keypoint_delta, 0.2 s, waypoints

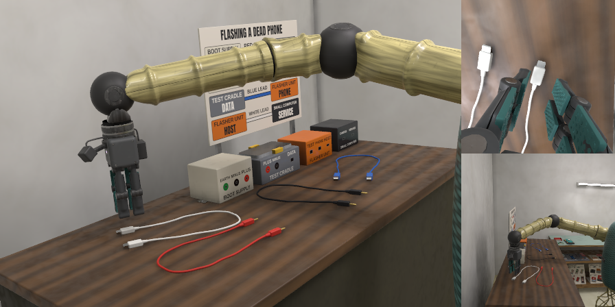R -239 342 1031, 1 100 0, -36 0 93, 32. Base. Camera 400, -2 24 97, 100 8 0

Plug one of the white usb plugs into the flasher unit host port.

R505513500500500500500501500 B500500500
